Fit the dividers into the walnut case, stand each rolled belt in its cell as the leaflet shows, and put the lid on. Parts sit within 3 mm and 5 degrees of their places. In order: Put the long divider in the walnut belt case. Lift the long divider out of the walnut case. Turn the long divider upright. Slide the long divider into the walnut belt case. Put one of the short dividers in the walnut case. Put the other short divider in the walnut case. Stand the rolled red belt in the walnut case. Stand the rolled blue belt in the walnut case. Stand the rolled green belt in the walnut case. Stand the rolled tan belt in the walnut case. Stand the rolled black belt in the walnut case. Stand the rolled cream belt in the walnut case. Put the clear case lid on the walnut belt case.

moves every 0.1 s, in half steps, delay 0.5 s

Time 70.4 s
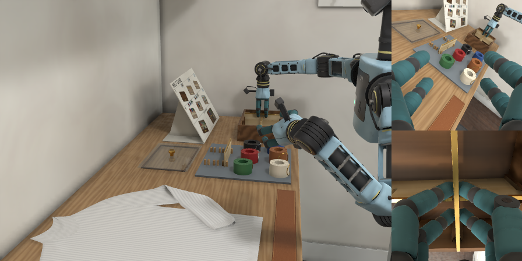C518 R580641747502600499522500597000t519492629i519507630m481508631r481493630e641575703 L555590534478520595586459529059t519538631i519462631m481462631r481538631e625628488

Rt500497500r500497500
Rt500499500i500503500m500504500r500496500
Rt500498501i500503500
Ri500503500r500497500
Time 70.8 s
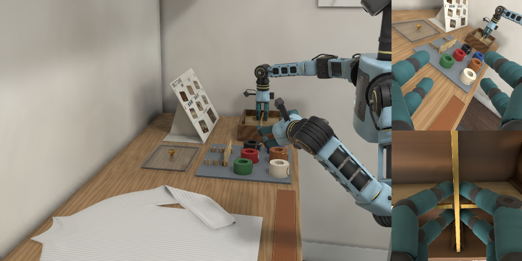C518 R580644747502600499522500597003t519490630i519509630m481510631r481491631e641576703 L555590534478520595586459529059t519538631i519462631m481462631r481538631e625628488

Rt500498501i500503501
hold
hold
hold
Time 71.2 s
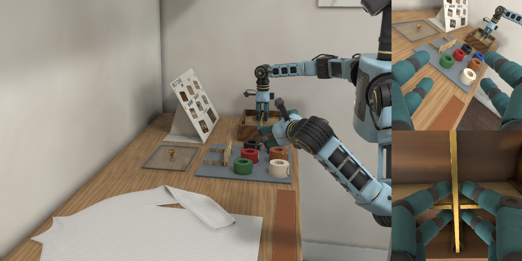C518 R580644748502600499522500597009t519487630i519512630m481513631r481487631e641576703 L555590534478520595586459529059t519538631i519462631m481462631r481538631e625629488

hold
R500498496
hold
R500498496
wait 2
R502466498
R499434492500502500500
